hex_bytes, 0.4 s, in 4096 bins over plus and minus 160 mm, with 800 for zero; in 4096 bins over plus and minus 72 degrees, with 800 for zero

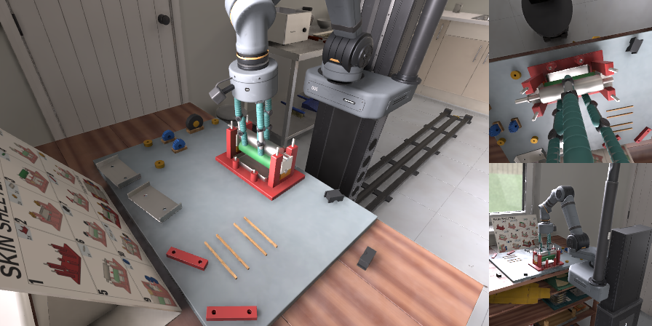R 43 358 571, 10 99 9, 95 -7 -30, 50. Base. Camera 467, 2 60 80, 100 -3 0

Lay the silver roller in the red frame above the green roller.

80280181680080080085C800800800
